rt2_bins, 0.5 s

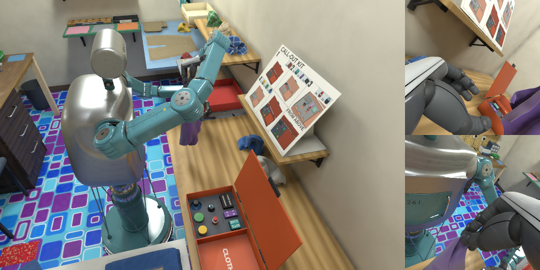R 386 -20 460, -20 -17 -96, -64 77 0, 0, tips 16 47 124, 22 54 127, 4 45 123. L 465 106 204, -42 -90 -10, -91 42 0, 40, tips 15 -19 124, 21 -74 126, 4 -74 126. Base. Camera 234 -949 1012, 17 73 -66, 97 -23 0

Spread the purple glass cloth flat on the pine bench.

0 128 128 128 128 128 128 255 128 128 128 128 128 128 128 128 128 106 128 137 128 128 192 150 128 128 128 128 128 128 128 128 128 128 128 128
